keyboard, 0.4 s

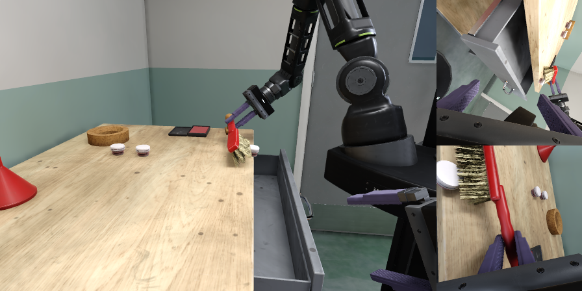R 47 236 940, -77 61 -22, -61 -79 -3, 21. L 243 277 381, -31 48 82, -26 -87 41, 110. Camera 1202, 0 32 95, 100 -1 0

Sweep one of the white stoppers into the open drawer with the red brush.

R> a15 r36 s3 i2 q6 j3 x21
